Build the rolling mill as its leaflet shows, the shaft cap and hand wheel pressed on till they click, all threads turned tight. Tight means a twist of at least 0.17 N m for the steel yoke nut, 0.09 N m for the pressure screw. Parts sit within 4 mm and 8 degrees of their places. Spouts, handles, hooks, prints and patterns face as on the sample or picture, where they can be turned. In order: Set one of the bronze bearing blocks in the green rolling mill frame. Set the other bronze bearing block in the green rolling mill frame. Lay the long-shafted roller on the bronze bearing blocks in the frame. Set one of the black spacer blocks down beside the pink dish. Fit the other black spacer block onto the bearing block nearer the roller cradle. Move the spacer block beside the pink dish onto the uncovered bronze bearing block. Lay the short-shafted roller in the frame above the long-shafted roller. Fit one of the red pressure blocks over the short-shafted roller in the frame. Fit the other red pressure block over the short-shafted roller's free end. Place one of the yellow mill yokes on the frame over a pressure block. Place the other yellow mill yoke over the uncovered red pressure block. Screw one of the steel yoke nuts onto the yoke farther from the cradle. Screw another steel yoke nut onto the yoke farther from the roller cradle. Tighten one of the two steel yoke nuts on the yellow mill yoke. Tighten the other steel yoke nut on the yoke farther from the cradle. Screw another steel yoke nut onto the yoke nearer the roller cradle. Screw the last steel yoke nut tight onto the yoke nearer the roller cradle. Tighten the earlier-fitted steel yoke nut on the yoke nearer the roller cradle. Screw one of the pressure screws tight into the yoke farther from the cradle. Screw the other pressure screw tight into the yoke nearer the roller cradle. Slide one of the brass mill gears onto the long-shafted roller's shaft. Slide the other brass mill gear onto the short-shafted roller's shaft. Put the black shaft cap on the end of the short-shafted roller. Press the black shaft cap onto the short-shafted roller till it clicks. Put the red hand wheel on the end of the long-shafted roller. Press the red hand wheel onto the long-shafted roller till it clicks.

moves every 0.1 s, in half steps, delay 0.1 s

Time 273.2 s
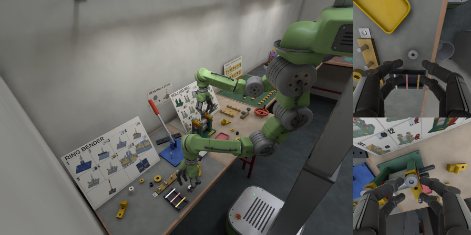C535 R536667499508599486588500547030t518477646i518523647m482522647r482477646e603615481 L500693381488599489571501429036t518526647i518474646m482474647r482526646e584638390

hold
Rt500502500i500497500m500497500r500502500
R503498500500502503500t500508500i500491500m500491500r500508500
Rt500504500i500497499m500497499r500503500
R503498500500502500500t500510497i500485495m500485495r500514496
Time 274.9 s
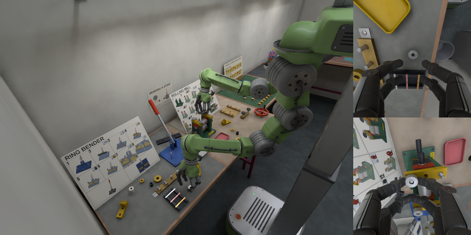C535 R530667501486599492552500415017t518484646i518516646m482504641r482494641e610618479 L500693381488599489571500429036t518526647i518474646m482474647r482526646e584638390

R502498513500608500500
R505498513500608500500e505504488
R509498511500608500500e501502490
R512498511500606500500e497498492
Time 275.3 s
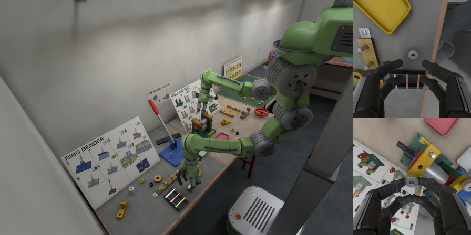C535 R529667504484599504476500403017t518484646i518516646m482504641r482494641e612619477 L500693381488599489571500429036t518526647i518474646m482474647r482526646e584638390

R513498509500606500500
R516498506500608500500
R517498505500608500500
R519498504499606499500
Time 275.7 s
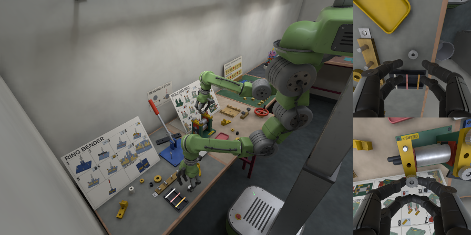C535 R531667507491599514414499448017t518484645i518516646m482504641r482494641e611617475 L500693381488599489571500429036t518526647i518474646m482474647r482526646e584638390

R518498501499606499500
R518498498499604499500
R517498494500598500500
R515500492500586500500
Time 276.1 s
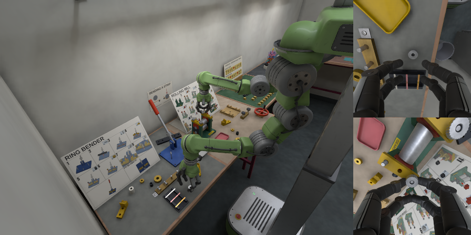C535 R535667507503599516402499522017t517484645i518516646m482504641r482494641e607612475 L500693381488599489571501429036t518526647i518474646m482474647r482526646e584638390

R511500494500552500500
hold
hold
hold
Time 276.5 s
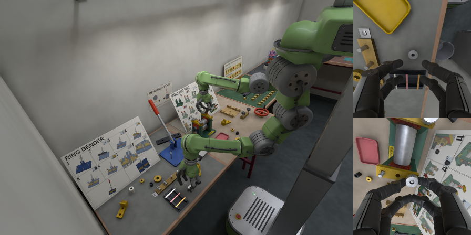C535 R536667507508599514414499551017t517484645i518517646m482504641r482494641e606608476 L500693381488599489571500429036t518526647i518474646m482474647r482526646e584638390

Rt501518492i499473487m500482490r500519490
Rt499500500i500499500m500499500r500501500
Rt499499500i500501500m500501500r500499500
Rt500498500i500501500
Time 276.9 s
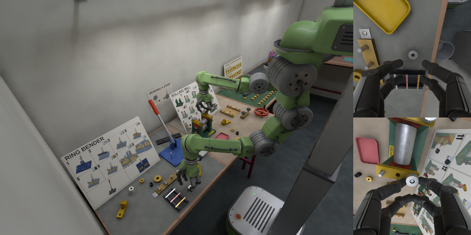C535 R536667507508599514414499552019t517483646i518519647m482505642r482493642e606608476 L500692381488599489571501429036t518526647i518474646m482474647r482526646e584638390

Rt500498499i500500499m500501499r500499499
R501500499500500500500t500497500i500501500m500502500r500498500
Rt500496500i500502499m500503500r500497500
Rt501496501r500498500
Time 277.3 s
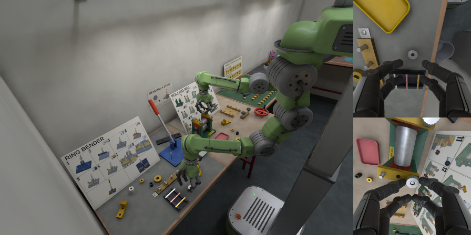C535 R536667506508599514414499552024t516481645i518521647m482507641r482491642e606608476 L500693381488599489571501429036t518526647i518474646m482474647r482526646e584638390

Rt501496501i500501500
hold
R506488500 L503506500
R506470500 L504518501499500499500
R513460504497494500500t500500501m500507502r500495502 L504528501
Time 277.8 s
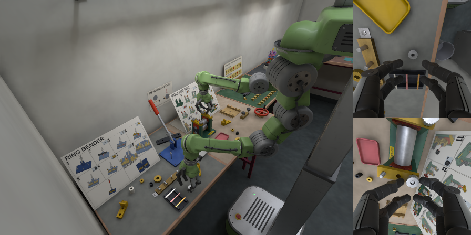C535 R536666506508599514414499552029t517477646i518522646m482509642r482489642e606608476 L500693381488599489571500429036t518526647i518474646m482474647r482526646e584638390

R530466509496484499500t500501500i500501500m500510503r500492503 L503534500
R549482515496474499500t501501500m500510504r500491503e535520503 L504534501e501504501
R563500520494468497500m500508503r500493502e547532503 L506530500e503504500
R569514520494466497500m500505502r500495502e552534500 L504520501
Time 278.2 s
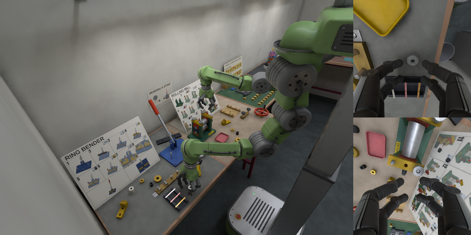C535 R541660508507599513409500542029t518477646i518523646m482517644r482483645e610609476 L500700381489599488571499429036t518526647i518474646m482474647r482526646e584639390

R570522521496464496500e552532499 L503508500
R570524521496464496500r500498501e550534500 Le497500500
R567526522494464497500m500501500
R567526522494464497500
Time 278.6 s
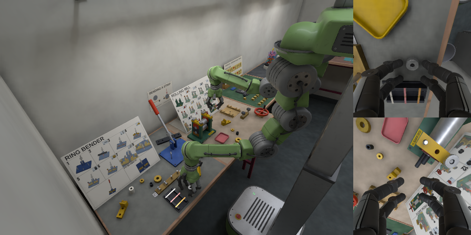C535 R556664513505599511401503517030t518477646i518523646m482522646r482478647e622616476 L500703381489599489571500429036t518526647i518475646m482474647r482526646e584640390

R570526521494464497500
R570524521496464499500
R569522520496464499500
R569522520496464499500
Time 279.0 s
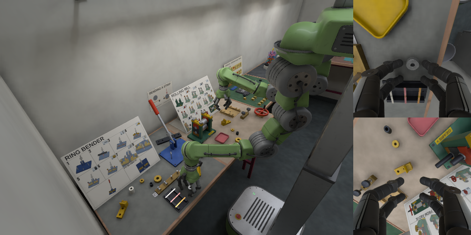C535 R570670517503600508401504490030t518477646i518523646m482522646r482478647e634623475 L500703381489599489571500429036t518526647i518474646m482474647r482526646e584640390

R567520522496462499500
R563518520496466499500
R551514515497474497500
R533508509499484499500
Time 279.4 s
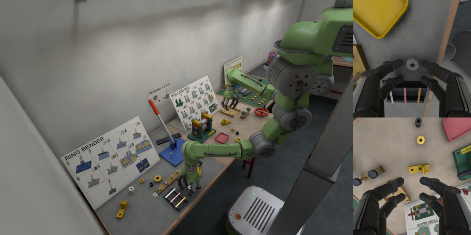C535 R584674521502600505407504464030t518477646i518523646m482522646r482478647e643627473 L500703381489599489571500429036t518526647i518474646m482474647r482526646e584640390

R516504504500492500500
R504500501
hold
hold
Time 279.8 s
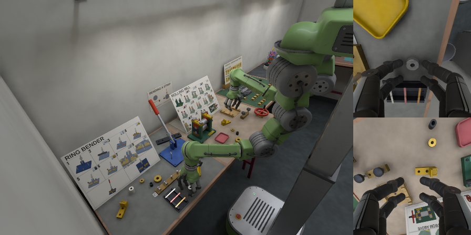C535 R588675523502600505410504456030t518477646i518523646m482522646r482478647e645628472 L500703381489599488571500429036t518526647i518474646m482474647r482526646e584640390

hold
hold
R501500499
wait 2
R500498500
hold
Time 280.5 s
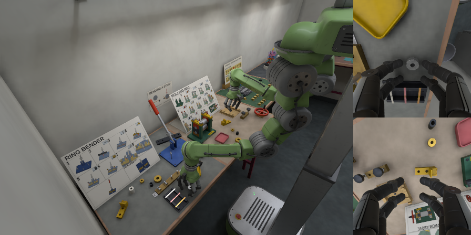C535 R588675523502600505410504457030t518477646i518523646m482522646r482478647e645628472 L500703381489599488571500429036t518526647i518474646m482474647r482526646e584640390

Lt500497500i500502500m500503500r500498500
Lt500491500i500507500m500508500r500492500
Lt500489500i500511500m500511500r500488500
Lt500497499i500505499m500505499r500495499
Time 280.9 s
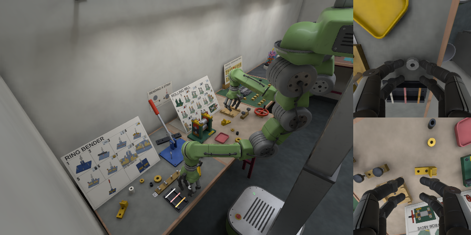C535 R587675523502600505410504457030t518477646i518523646m482522646r482478647e645628472 L500703381489599488571500429026t518520647i518478646m482479647r482522647e584640390

Lt500494497i500510497m500510497r500491497
Lt500491496i500513495m500512495r500489495
L501496499i500512496
R510498501500494500500 L503480500t500491497r500494498
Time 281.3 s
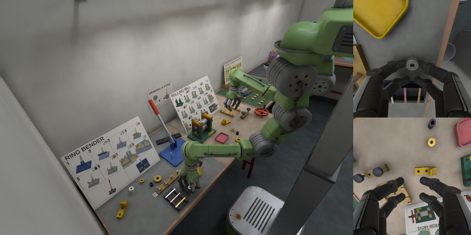C535 R587675523502600505410504457030t518477646i518523646m482522646r482478647e645628472 L500703381489599488571500429019t518517646i518482646m482491643r482510643e584640390

R520498505499486499500 L504458504i500512496
R531500507497478500500 L508436518499498501500
R541500511497470500500 L515422536500496500500
R547500514497466500500 L525420556500494500500
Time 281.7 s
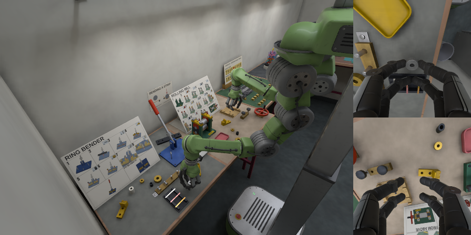C535 R592675524502600504416503446030t518477646i518523646m482522646r482478647e646629471 L501693384488599488571500430019t518517646i518482646m482493642r482507642e585639390

R547502514497464500500 L529426571500492500500
R547504514497464500500 L533438582501492499500
R547504514499464501500 L534448586501492499500
R547506514499464501500 L536454591501492499500
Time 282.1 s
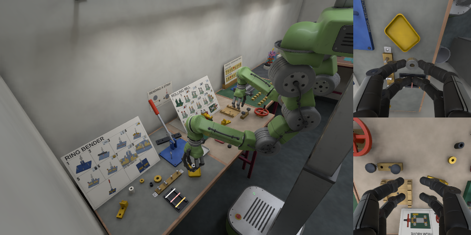C535 R602676527500600502433502426030t518477646i518523646m482522646r482478647e651630470 L507679399489599487575500434019t518517646i518482646m482493642r482507642e587636390

R546510512499464499500 L539460593501490499500
R544518514499466499500 L539464596501490499500
R540524513499470501500 L539468596501490499500
R529530507499478501500 L539470596501490499500e481474521
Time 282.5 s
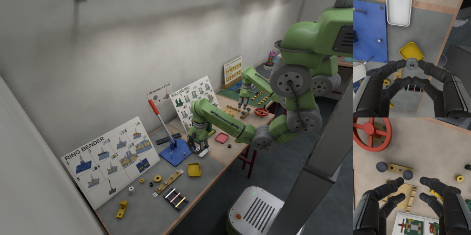C535 R611679530500600500454500411030t518477646i518523646m482522646r482478647e654633468 L515670419490599487579500439019t518517646i518482646m482493642r482507642e586633392

R517528502500482500500e504518496 L539472596501490499500e484462523
R507518501501466499500e501518499 L540474598501492499500e483456528
R503506500501442499500e499516501 L540478598501492499500e483460533
R501498499500418500500 L539478599503490500500
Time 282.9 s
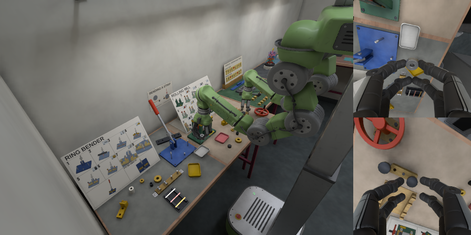C535 R614684531500600500476500403030t518477646i518523646m482522646r482478647e655636467 L523665440491599486583499444019t518517646i518482646m482493642r482507642e582626397

R501498499500404500500 L540480598503490500500
R501498499501410501500 L540480598500490500500
R501500499501426501500 L539482599500490500500
R501498499500458500500 L540486600503490500500
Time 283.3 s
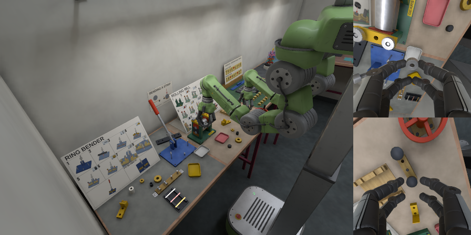C535 R614684531499600500538500408030t518477646i518523646m482522646r482478647e655638468 L531661461492598485587499451019t518517646i518482646m482493642r482507642e578621407

R501498499 L540490598503490500500
R501498499500498500500e499502501 L539496593501492499500e491470565
L536502585501492499500
L526510563503494500500
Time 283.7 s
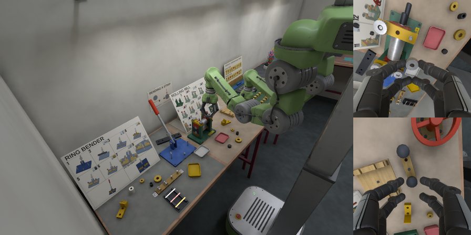C535 R614684531499600500550500413030t518477646i518523646m482522646r482478647e655638468 L540660482493598484590499457019t518517646i518482646m482493642r482507642e575616421

L517516538
L506512514503498500500
hold
hold
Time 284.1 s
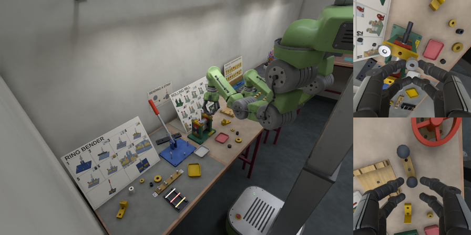C535 R614684531499600500549500413030t518477646i518523646m482522646r482478647e655638468 L543662489494599484591499459019t518517646i518482646m482493642r482507642e575616429

hold
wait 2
R500500497
L500498497
R498498496
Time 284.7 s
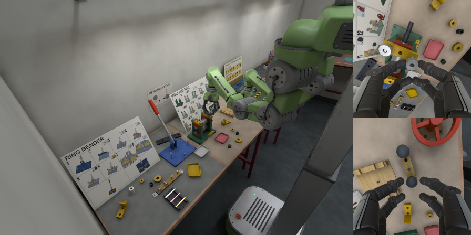C535 R614684531499600500549500413030t518477646i518523646m482522646r482478647e655638468 L542662489494599485591500460019t518517646i518482646m482493642r482507642e574617428

hold
L500500497
hold
L500498497500498500500t500487496i500519493m500507497r500493497
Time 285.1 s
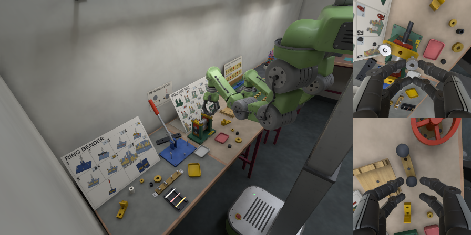C535 R614684531499600500549500413030t518477646i518523646m482522646r482478647e655638468 L542662489494599485591500459019t518517646i518482646m482493642r482507642e574617428

L503498497500490500500t500485495i500522491m500510496r500490496
L504500496501482501500t500484494i500523490m500511495r500489495
L506504497501474501500i500523490m500511495
L506508497500470500500
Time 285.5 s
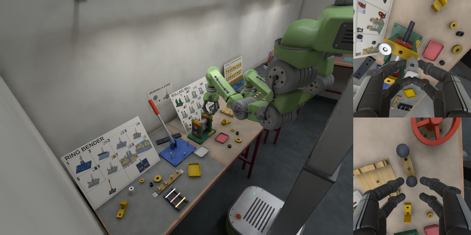C535 R614684531499600500549500413030t518477646i518523646m482522646r482478647e655638468 L543662489494599485594500466018t518517646i518483646m482495642r482506642e574617428

L506514497500468500500
L504516498500472500500
L503512497500480500500
L500506497500508500500
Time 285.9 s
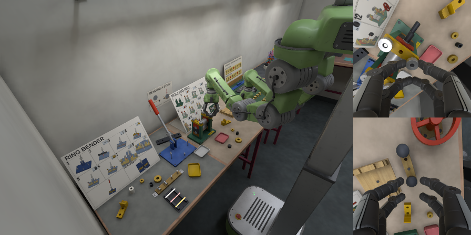C535 R614684531499600500549500413030t518477646i518523646m482522646r482478647e655638468 L544665489498599484599500487018t518517646i518483646m482495642r482506642e574619429

L494502497503548500500
L490500499500582500500
L490500502500602500500
L489502506500610500500
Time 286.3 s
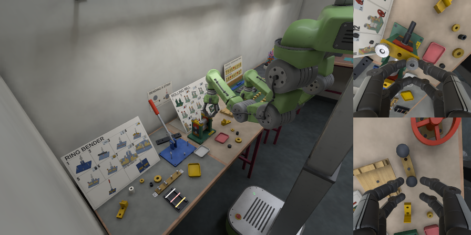C535 R614684531499600500549500413030t518477646i518523646m482522646r482478647e655638468 L542666489493599485591500459018t518517646i518483646m482495642r482506642e575620428

L490500507500610500500
L493500507500610500500
L495500509500610500500
L497500509500610500500
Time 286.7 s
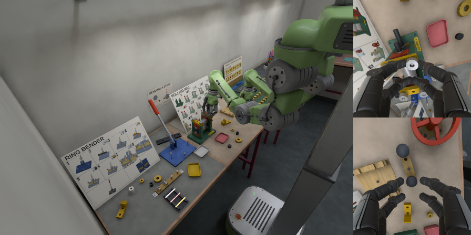C535 R614684531499600500549500413030t518477646i518523646m482522646r482478647e655638468 L540666491485599494534500406018t518516646i518483646m482495642r482506642e577621424

L500500508501610501500
L503500508501610501500
L505500510500612500500
L507500507500612500500
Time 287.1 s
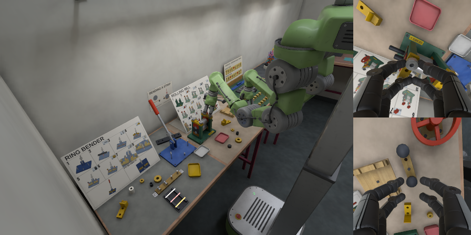C535 R614684531499600500549500413030t518477646i518523646m482522646r482478647e655638468 L540666494485599507455500411018t518516646i518483646m482495642r482506642e578622420

L509500505500610500500
L510500504500610500500
L511500502500610500500
L513500498500610500500
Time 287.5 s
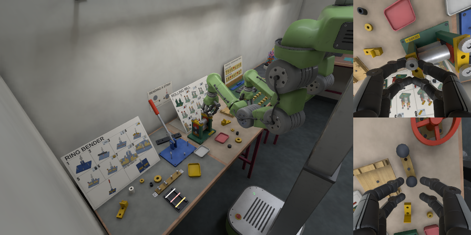C535 R614684531499600500549500413030t518477646i518523646m482522646r482478647e655638468 L543666497495599515404500472018t518516646i518482646m482495642r482506642e577621418

L513500495500612500500
L511500494500612500500
L511500491500610500500
L508500488500610500500
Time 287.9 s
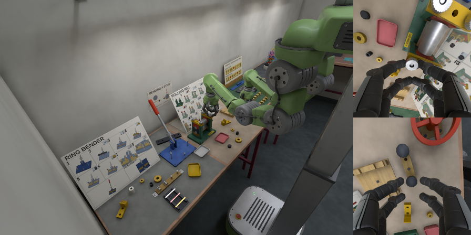C535 R614684531499600500549500413030t518477646i518523646m482522646r482478647e655638468 L546666496508599514414500550018t518516646i518482646m482495642r482506642e575617420

L507500487500612500500
L505500486500612500500
L504500484500612500500
L501498484500610500500
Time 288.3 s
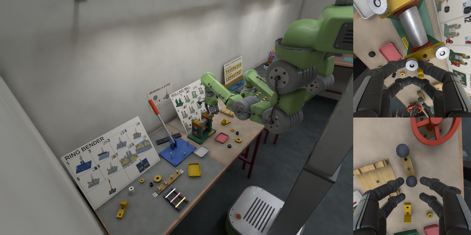C535 R614684531499600500549500413030t518477646i518523646m482522646r482478647e655638468 L548666494515599504477500597018t518516646i518482646m482495642r482506642e573612423

L498498485500610500500
L495500485500612500500
L492498485500612500500
L490498488500610500500
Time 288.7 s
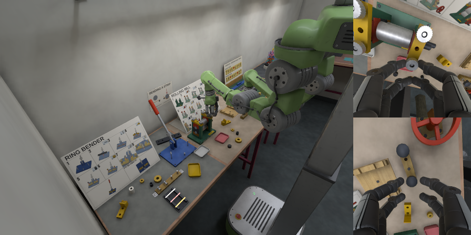C535 R614684531499600500549500413030t518477646i518523646m482522646r482478647e655638468 L547666491513599491555500583018t518516646i518483646m482495642r482506642e572605426

L490500490500610500500e505490510
L488500492500606500500
L488498495500598500500
L491498497500572500500
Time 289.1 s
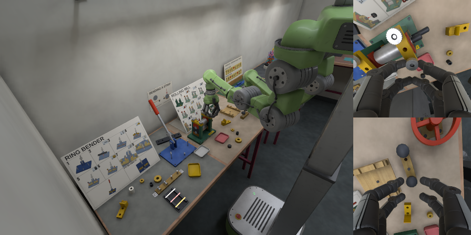C535 R614684531499600500549500413030t518477646i518523646m482522646r482478647e655639468 L545666489503599484598500518018t518516646i518483646m482495642r482506642e574602427

L496498499499534501500e503504500
hold
L500500497500500500500
hold
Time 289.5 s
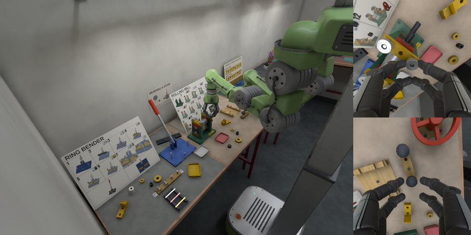C535 R614684531499600500549500413030t518477646i518523646m482522646r482478647e655639468 L544666489497599484599500486018t518516646i518483646m482495642r482506642e575601427

R501500499 Lt500492497i500512496m500505498r500495498
Lt500499500i500500501m500501500r500499500
Lt500501500i500499500m500499500r500501500
Lt500501500i500499500m500499500r500501500
Lt500502499i500498499m500498499r500502499
Lt500502500i500498500m500497500r500503500
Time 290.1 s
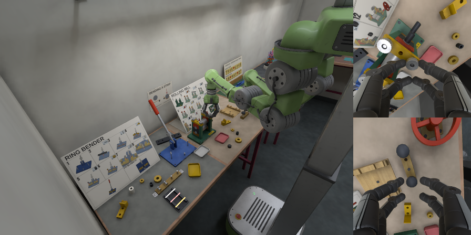C535 R614684531499600500549500413030t518477646i518523646m482522646r482478647e655639468 L543667489498599484599500486022t518519647i518481646m482493643r482508643e574601427

Lt500505500i500495500m500490502r500509502
Lt500503500i500496500m500488503r500511503
Li500499500m500489503r500510503
Lm500493502r500507502
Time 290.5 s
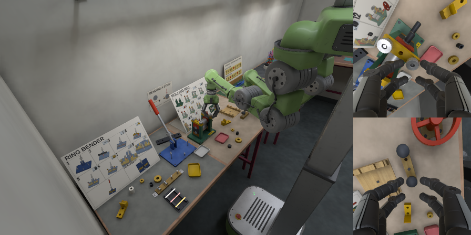C535 R614684531499600500549500413030t518477646i518523646m482522646r482478647e655639468 L543667489498599484599500486030t518523647i518477646m482483645r482517645e574601427

L503498497500480500500i500501500m500496501
L506496497500446500500m500497501r500503501
L510496498500418500500
L511498500501400501500
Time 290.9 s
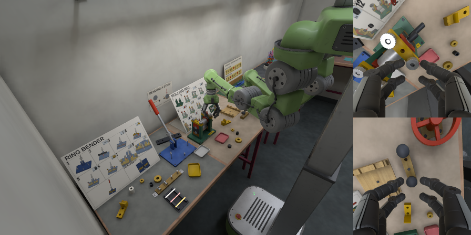C535 R614684531499600500549500413030t518477646i518523646m482522646r482478647e655639468 L544666488502599484599500512029t518523646i518477646m482478646r482522646e574602428

L511500502501394501500
L512498505500392500500
L512498508501390499500
L509498511500390500500
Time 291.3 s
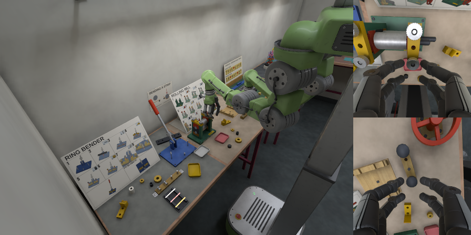C535 R614684531499600500549500413030t518477646i518523646m482522646r482478647e655639468 L547666490512599490562500578029t518523646i518477646m482477647r482523646e573607427

L506500511500390500500
L503500511500390500500
L497500509500392500500
L492498509500392500500
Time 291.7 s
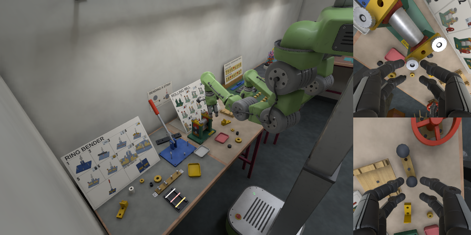C535 R614684531499600500549500413030t518477646i518523646m482522646r482478647e655639468 L548666493516599502487500599029t518523646i518477646m482477647r482523646e573614424

L487498505501390501500
L487500499501390501500
L490500496500390500500
L491500495500390500500e512518484
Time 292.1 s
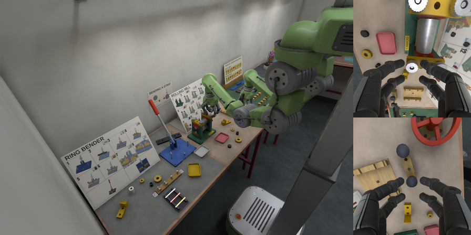C535 R614684531499600500549500413030t518477646i518523646m482522646r482478647e655639468 L545666494509599513419500559029t518523646i518477646m482477647r482523646e574622420

L494498495500390500500
L496498496500390500500
L497500497500390500500
L497500497500390500500
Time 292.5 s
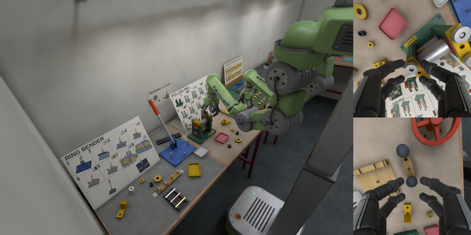C535 R614684531499600500549500413030t518477646i518523646m482522646r482478647e655639468 L543666494497599516401500483029t518523646i518477646m482477647r482523646e577626417

L497500497500392500500
L497498497500392500500
L498498496501390501500
L500498494501390501500
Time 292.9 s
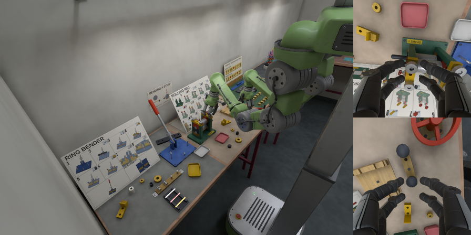C535 R614684531499600500549500413030t518477646i518523646m482522646r482478647e655639468 L542666494487599509444500417029t518523646i518477646m482477647r482523646e578628419

L501498493500390500500
L501498493500390500500
L500498492500390500500
L497500489501392499500
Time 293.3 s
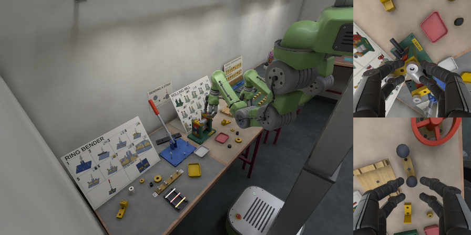C535 R614684531499600500549500413030t518477646i518523646m482522646r482478647e655639468 L542666492484599496521500402029t518523646i518477646m482477647r482523646e578627424

Re499502501 L495498487503392500500e486482517
R500498497 L498498485500392500500e488480513
L502498483500396500500e488486510
Re499500501 L507498487500404500500e490488507
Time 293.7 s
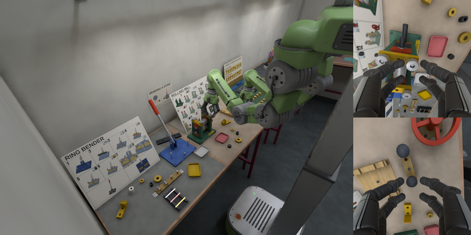C535 R614684531499600500549500413030t518477646i518523646m482522646r482478647e655639468 L542666489492599486585500447029t518523646i518477646m482477647r482523646e575624428

Re499502501 L508498491500430500500e493488504
L506498497500466500500e497492503
L503500497
hold
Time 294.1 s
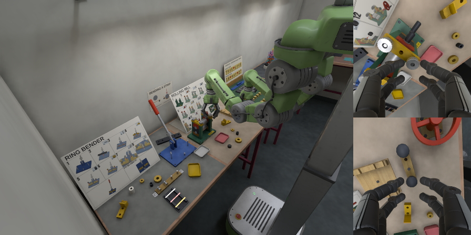C535 R614684531499600500549500413030t518477646i518523646m482522646r482478647e655639468 L543666488498599484599500486029t518523646i518477646m482477647r482523646e574622429

hold
Lt500495500i500504500m500505500r500495500
Lt500490500i500510500r500490500
Lt500495500m500505500r500495500
Lt500501500i500504500m500505500r500495500
